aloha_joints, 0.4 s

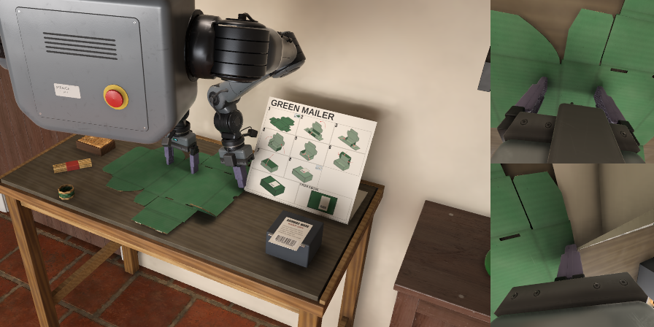R joints 73 9 -124 67 -65 -5 -10, 459 -156 43, -8 -24 -97, -28 -92 26, 0. L joints 32 0 -27 50 -50 -72 54, 531 69 30, 2 -1 -100, -32 -95 1, 93. Torso joints 572. Base. Camera -844 -468 927, 83 19 -52, 24 -97 2
[0.553, -0.006, -0.465, 0.874, -0.874, -1.255, 0.937, 0.99, 1.278, 0.156, -2.162, 1.170, -1.139, -0.082, -0.170, 0.00, 0.572, 0.000, 0.000, 0.000]

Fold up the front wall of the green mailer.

[0.533, 0.013, -0.486, 0.854, -0.848, -1.226, 0.928, 1.00, 1.281, 0.179, -2.178, 1.199, -1.175, -0.098, -0.150, 0.00, 0.571, 0.000, 0.000, 0.000]
